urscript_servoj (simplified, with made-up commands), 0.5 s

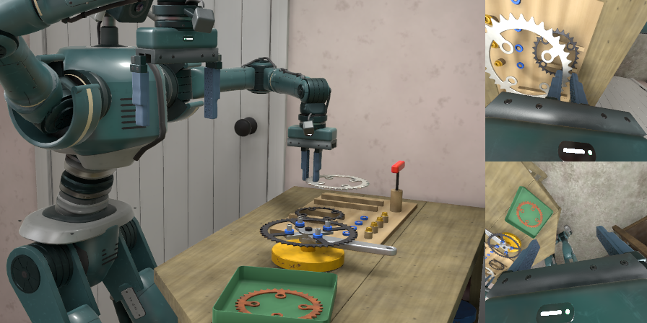R joints 146 57 -128 83 -64 106 -138, 436 -400 1206, 0 1 -100, -39 -92 0, 110. L joints 94 74 -95 119 90 -88 -45, 382 325 966, 0 0 -100, -100 0 0, 16. Torso joints 405. Base. Camera 945 -1261 1339, -42 89 -20, 90 43 1
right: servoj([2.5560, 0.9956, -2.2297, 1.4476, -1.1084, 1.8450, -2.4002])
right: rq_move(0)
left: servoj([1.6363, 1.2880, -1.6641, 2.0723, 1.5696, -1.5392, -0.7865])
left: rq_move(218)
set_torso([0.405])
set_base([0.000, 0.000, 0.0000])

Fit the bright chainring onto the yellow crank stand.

right: servoj([2.5534, 1.0028, -2.2321, 1.4584, -1.1118, 1.8373, -2.3968])
left: servoj([1.6119, 0.9061, -1.6531, 2.0661, 1.5685, -1.5134, -0.4113])
left: rq_move(255)
set_torso([0.409])
set_base([0.000, 0.000, -0.0001])
